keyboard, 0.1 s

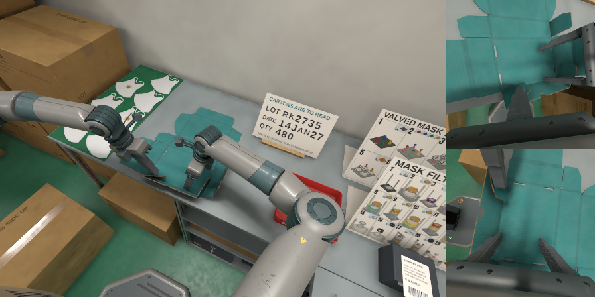R -66 733 412, -23 97 9, 36 0 93, 99. L -205 688 398, 38 92 -6, 86 -37 -34, 0. Base. Camera 750, 6 80 60, 100 -7 0

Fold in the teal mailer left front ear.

L> a12 r9 w10 j2
